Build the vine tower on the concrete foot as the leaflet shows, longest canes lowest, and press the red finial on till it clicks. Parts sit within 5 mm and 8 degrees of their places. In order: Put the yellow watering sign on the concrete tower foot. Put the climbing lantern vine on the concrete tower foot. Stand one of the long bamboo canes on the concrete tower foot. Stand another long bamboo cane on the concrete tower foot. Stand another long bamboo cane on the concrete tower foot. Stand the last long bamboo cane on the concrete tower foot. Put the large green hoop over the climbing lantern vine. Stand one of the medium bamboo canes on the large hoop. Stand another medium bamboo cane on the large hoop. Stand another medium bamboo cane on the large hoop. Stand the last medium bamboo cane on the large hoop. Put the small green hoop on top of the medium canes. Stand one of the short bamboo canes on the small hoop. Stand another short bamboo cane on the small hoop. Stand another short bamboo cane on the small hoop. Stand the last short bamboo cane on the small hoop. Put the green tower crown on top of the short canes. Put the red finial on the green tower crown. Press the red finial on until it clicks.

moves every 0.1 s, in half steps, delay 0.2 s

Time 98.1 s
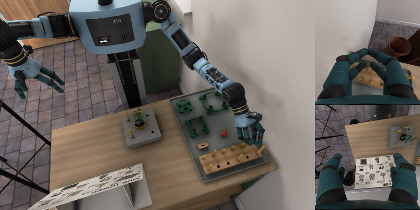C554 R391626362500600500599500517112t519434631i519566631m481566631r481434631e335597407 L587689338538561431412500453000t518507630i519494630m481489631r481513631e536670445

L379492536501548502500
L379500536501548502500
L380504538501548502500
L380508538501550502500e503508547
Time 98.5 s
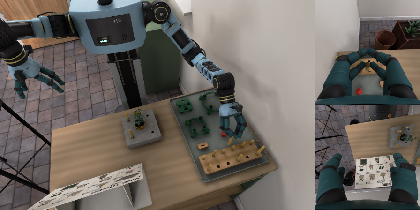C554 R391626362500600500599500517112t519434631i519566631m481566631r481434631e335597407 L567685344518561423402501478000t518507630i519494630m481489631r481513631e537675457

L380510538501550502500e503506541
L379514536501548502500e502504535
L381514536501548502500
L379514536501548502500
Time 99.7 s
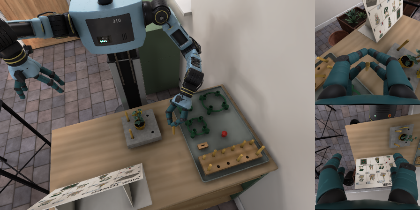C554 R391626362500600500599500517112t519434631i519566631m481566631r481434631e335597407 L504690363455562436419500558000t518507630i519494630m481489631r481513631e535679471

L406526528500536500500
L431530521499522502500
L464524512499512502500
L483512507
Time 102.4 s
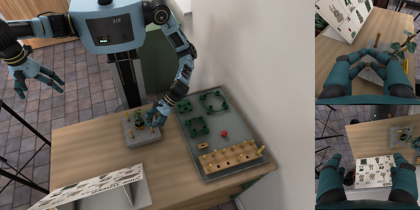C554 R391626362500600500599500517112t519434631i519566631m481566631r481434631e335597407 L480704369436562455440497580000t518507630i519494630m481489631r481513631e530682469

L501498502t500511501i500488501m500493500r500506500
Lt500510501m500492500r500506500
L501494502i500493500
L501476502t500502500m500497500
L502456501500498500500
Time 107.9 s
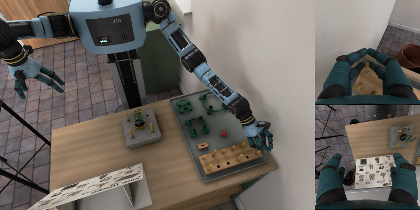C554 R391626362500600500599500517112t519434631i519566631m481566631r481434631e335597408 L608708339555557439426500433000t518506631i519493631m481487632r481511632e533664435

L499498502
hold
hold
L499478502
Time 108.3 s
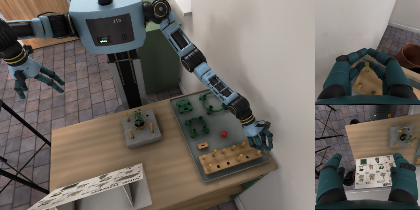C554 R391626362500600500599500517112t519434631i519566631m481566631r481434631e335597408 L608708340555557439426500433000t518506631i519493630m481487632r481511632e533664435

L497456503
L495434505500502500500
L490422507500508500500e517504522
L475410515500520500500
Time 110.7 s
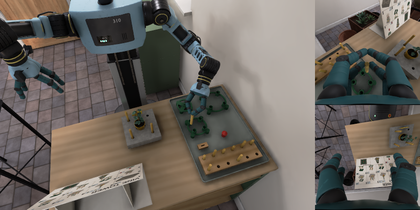C554 R391626362500600500599500517112t519434631i519566631m481566631r481434631e335597407 L526686374460558429413500549000t518506631i519493630m481487632r481511632e536677485

L390514545500548500500
L388514546500548500500
L388514546501548502500
L388514546501548502500
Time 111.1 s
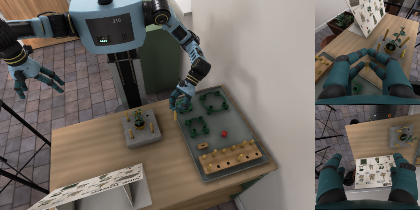C554 R391626362500600500599500517112t519434631i519566631m481566631r481434631e335597407 L507688382442558442429500571000t518506631i519493630m481487632r481511632e535677487

L390514545501548502500
L390518545501548502500
L394522544501546502500
L413528537501536502500
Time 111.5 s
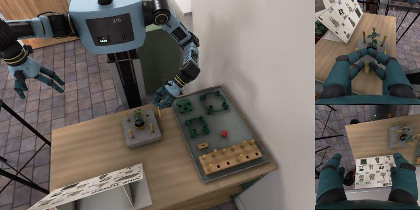C554 R391626362500600500599500517112t519434631i519566631m481566631r481434631e335597407 L487691390429558461452500588000t518506631i519493630m481487632r481511632e534678486

L437530526500522500500
L465522516500510500500
L486512508
hold
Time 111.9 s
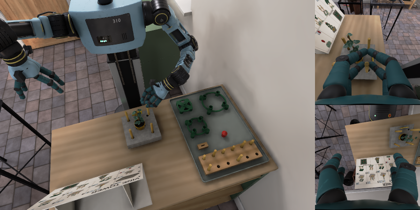C554 R391626362500600500599500517112t519434631i519566631m481566631r481434631e335597407 L473696396422558475470500595000t518506631i519493630m481487632r481511632e533679483

hold
hold
hold
hold
L501500502
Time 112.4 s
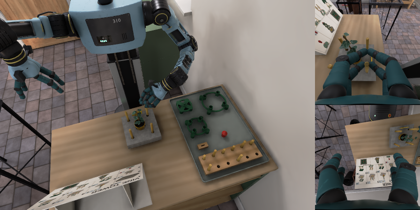C554 R391626362500600500599500517112t519434631i519566631m481566631r481434631e335597407 L472697396422558476471500596000t518506631i519493630m481487632r481511632e532680483

L502500501
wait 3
L499506502
L499512502
L499522502
L499526502
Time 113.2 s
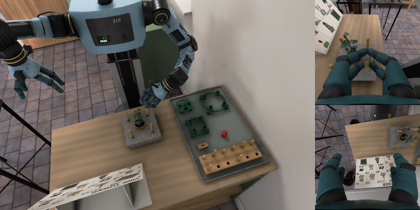C554 R391626362500600500599500517112t519434631i519566631m481566631r481434631e335597407 L472697396422558476471500596000t518506631i519493630m481487632r481511632e532680483

L499528502
L499526502
L501518502
hold
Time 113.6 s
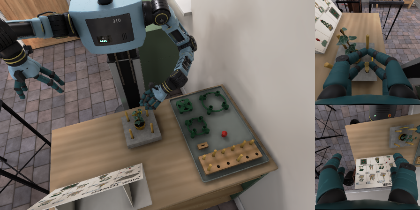C554 R391626362500600500599500517112t519434631i519566631m481566631r481434631e335597407 L472701396422557476471500596000t518506631i519493630m481487632r481511632e531680483

L501502502
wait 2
L501496502t500500499i500501499m500506497r500494497
Lt500505500i500496500m500501498r500500498
L501496502t500511501i500490501m500496499r500506499
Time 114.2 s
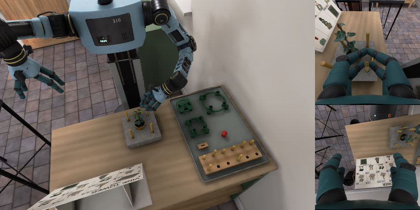C554 R391626362500600500599500517112t519434631i519566631m481566631r481434631e335597407 L472703396422558476471500596000t518506631i519493630m481487632r481511632e531681484

Lt500512501i500489501m500494500r500508500
Lm500494500r500508500
L501496502t500505500i500494500
L501478502t500514500i500485500m500486500r500515500
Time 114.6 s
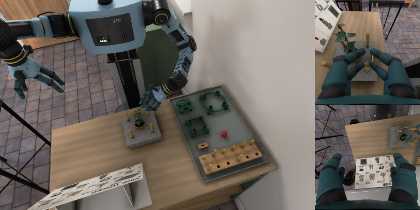C554 R391626362500600500599500517112t519434631i519566631m481566631r481434631e335597407 L472703396422558476471500596013t518515631i519486631m481484631r481515631e531680484

L503458503t500525500i500474500m500475500r500525500
L519448507501502496500t500523500i500476500m500476500r500524500
L541450513502502491500e526484497
L577468522505500482500e539472506
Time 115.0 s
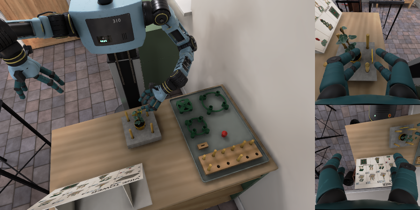C554 R391626362500600500599500517112t519434631i519566631m481566631r481434631e335597407 L472700396422558476470500596043t518531632i519472632m481471632r481529632e532680483

L606488528509500473500e546460516
L624506534511500466500m500499500e552452523
L630516534511502464500
L629524536512500463500
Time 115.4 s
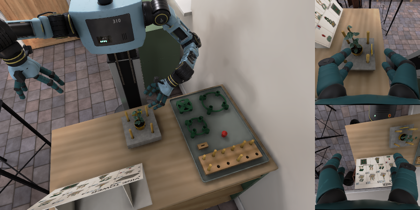C554 R391626362500600500599500517112t519434631i519566631m481566631r481434631e335597407 L483694399428565478471500596073t518545631i519456631m481455631r481545631e538676485

L629526536512500463500
L629526536512500463500
L631526536512500461500
L630526534512500461500
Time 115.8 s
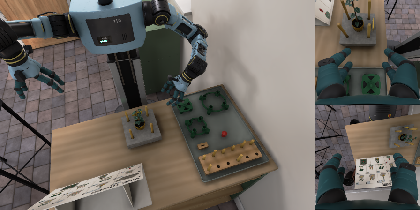C554 R391626362500600500599500517112t519434631i519566631m481566631r481434631e335597407 L506698405443580482471500596073t518545631i519456631m481455631r481545631e545667490

L630528534514500461500
L628528535514500461500
L629528536512500461500
L629530536512500461500
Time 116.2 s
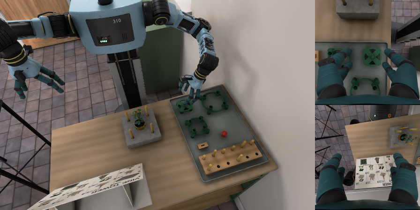C554 R391626362500600500599500517112t519434631i519566631m481566631r481434631e335597407 L529702411461591488471500596073t518545631i519456631m481455631r481545631e549660493

L629534536512500461500
L622542534512500461500
L611552531512500463500
L579558523509500473500
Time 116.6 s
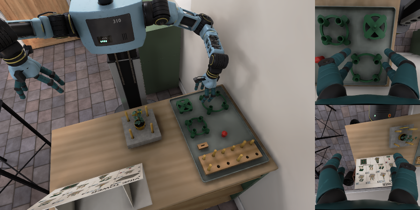C554 R391626362500600500599500517112t519434631i519566631m481566631r481434631e335597407 L551708416482598494471500596073t518545631i519456631m481455631r481545631e551656495

L548556516505500482500
L521540509
hold
L501504504
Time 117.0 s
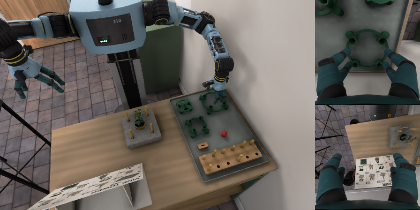C554 R391626362500600500599500517112t519434631i519566631m481566631r481434631e335597407 L567717420498600500471500596073t518545631i519456631m481455631r481545631e553654495

hold
hold
hold
hold
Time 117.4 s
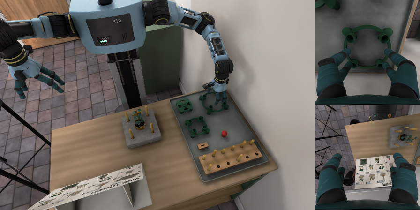C554 R391626362500600500599500517112t519434631i519566631m481566631r481434631e335597407 L568720421500600500471500596073t518545631i519456631m481455631r481545631e552654495

hold
L496498501
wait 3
L498512501
L498528501
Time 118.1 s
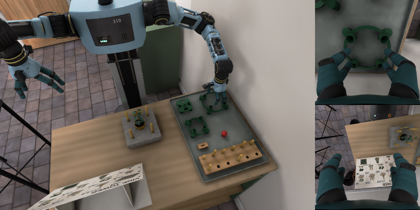C554 R391626362500600500599500517112t519434631i519566631m481566631r481434631e335597407 L568720421500600500471500596073t518545631i519456631m481455631r481545631e552654495

L498542501
L499546502
L499544502
L499536502t500507500i500493500m500494500r500506500
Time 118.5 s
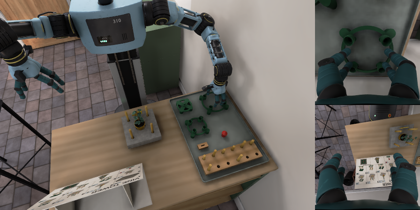C554 R391626362500600500599500517112t519434631i519566631m481566631r481434631e335597407 L568725420500600500471500596073t518545631i519456631m481455631r481545631e552655494

L499522502t500511500i500488500m500489500r500511500
hold
L499502502
Lt500504499m500495499
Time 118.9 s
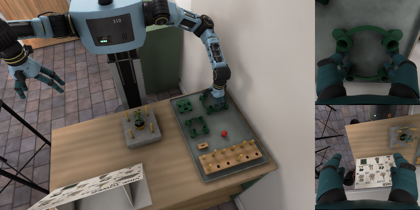C554 R391626362500600500599500517112t519434631i519566631m481566631r481434631e335597407 L568731421500600500471500596088t518553632i519448632m481449632r481552632e551657493

Li500495499m500494499r500505499
Lt500505499i500494499
Lt501506499i500493499m500493499r500506499
Li500492498m500492498r500507498
Lt501507498m500491498
Lt501508498i500491497r500508497
Li500490497m500490497r500509498
L496496501t501509498i500489497m500489497
L494476500i500488497m500488497r500510498
L486450496t501510497m500487496r500511497
L463426486i500487497m500486496
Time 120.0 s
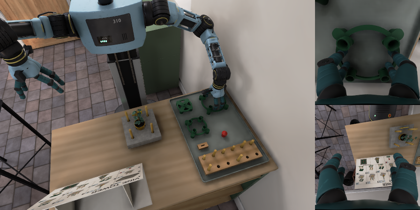C554 R391626362500600500599500517112t519434631i519566631m481566631r481434631e335597407 L568731421500600500471500596089t519553632i519448632m481448632r481553632e551657493

L433414477t501511497i500486496m500485496r500512497
L408416468i500485496m500484496e515482479
L395424461t501512497i500484496m500483496r500513497
L388434457i500483496m500482495r500514496
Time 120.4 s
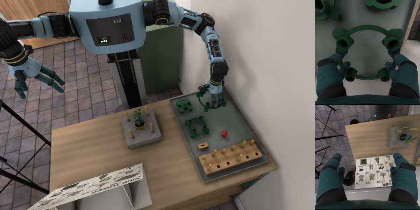C554 R391626362500600500599500517112t519434631i519566631m481566631r481434631e335597407 L561719418501600500471501596089t519553631i519448632m481448632r481553632e552655494

L384442456t501513497i500483495
L383446454i500482495m500481494r500515496
L381448455t501514496i500481494m500480494
L381448455i500480494m500479493r500516495e485538409
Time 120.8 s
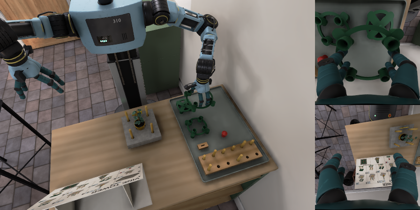C554 R391626362500600500599500517112t519434631i519566631m481566631r481434631e335597407 L541708410501600500471500596089t519553632i519448632m481448632r481553632e555653487

L379448453t501515496e484530399
L379448453t501515495i500479493m500478492r500517494e484516390
L379448453t501516495i500478493m500477492e480504383
L381448455m500476492r500518494e473496381
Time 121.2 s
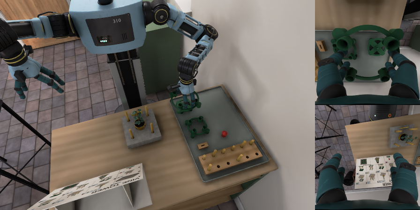C554 R391626362500600500599500517112t519434631i519566631m481566631r481434631e335597407 L521699402501600500471500596089t519553632i519448632m481448632r481553632e554658472

L381448455t501517495i500477492r500519494e466486379
L381448455t501518494i500476492m500475491e459476376
L379448455i500476491m500474491r500520494e453464378
L379448455t501519494i500475491r500521494e448452382
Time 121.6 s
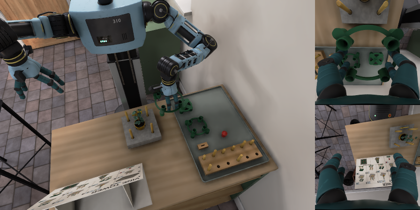C554 R391626362500600500599500517112t519434631i519566631m481566631r481434631e335597407 L501690394501600500471500596089t519553632i519448632m481448632r481553631e549658452

L379450455i500474490m500473490r500521493e441442388
L381458455t501520493m500472490r500522493e435432396
L386472457i500473490m500471490e435432410
L409496465t501521493i500472490m500471489r500523492e446444434
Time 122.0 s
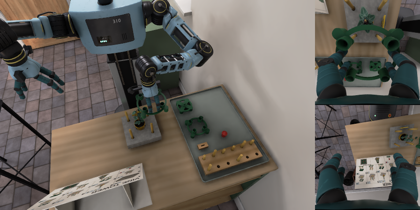C554 R391626362500600500599500517112t519434631i519566631m481566631r481434631e335597407 L480682386501600500471500596090t519553632i519448632m481448632r481553632e540651431

L437524476i500472489m500470488e460472461
L468558488t501522493i500471489m500469488r500524492
L487582497t501523492i500470488m500469487
L498586501m500468487r500525491
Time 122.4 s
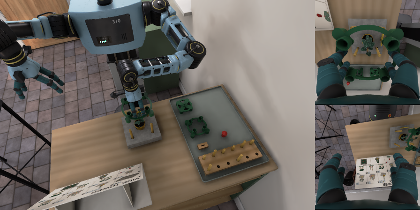C554 R390626362500600500599500517112t519434631i519566631m481566631r481434631e335597407 L465683380501600501471500596090t519553632i519448632m481448632r481553632e530642418

L501574502t501524492i500469488r500526491
L502546501t501524491i500468487m500467486r500526490
L501522502t501525491m500466486r500527490
Li500467486m500465485
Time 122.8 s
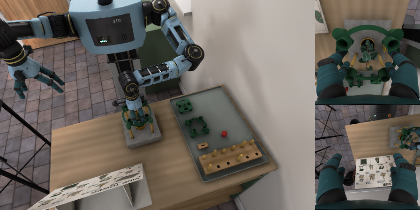C554 R391626362500600500599500517112t519434631i519566631m481566631r481434631e335597408 L464697380501600500471500596090t519553632i519448632m481448632r481553632e529647419

Lt501526490r500528489
Li500466485m500464484
Lt501527490i500465485
Lt501527489m500463483r500529488
L503498503t501528489i500464484m500462482
Li500463484r500530488
Lt501529488i500463483m500461481r500531487
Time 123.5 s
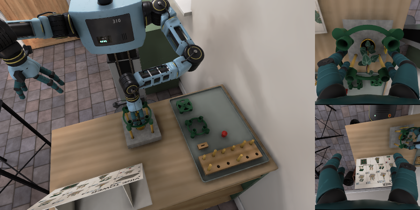C554 R391626362500600500599500517112t519434631i519566631m481566631r481434631e335597407 L464698380500600500471500596090t519553632i519448632m481448632r481553632e529648420

Li500462483
Lt501530488i500462482m500460480r500532486
Li500461482
Lt501531487i500461481m500459479r500533486
L501502502i500460481m500458479
L501508502500502500500t501532486i500460480m500458478r500534485
L501516502i500459479
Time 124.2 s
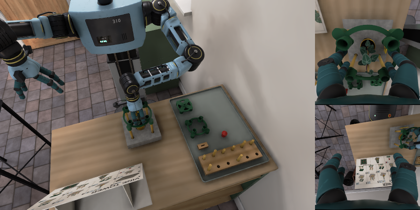C554 R391626362500600500599500517112t519434631i519566631m481566631r481434631e335597407 L464698380500600500471500596090t518553632i519447632m481448632r481553632e529648420

L501522502t501533486m500457477r500535484
L501524502498500501500i500458479m500456477
L501526502i500458478r500536483
L502520501i500457478
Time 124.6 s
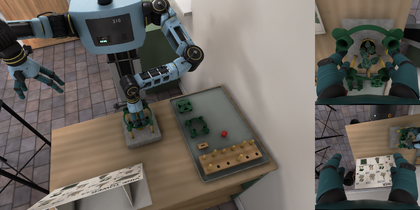C554 R391626362500600500599500517112t519434631i519566631m481566631r481434631e335597407 L464701380500600500471500596090t518553632i519448632m481448632r481553632e529649420

L501512504
Li500456477r500537482
Lt501534486
Lr500538482
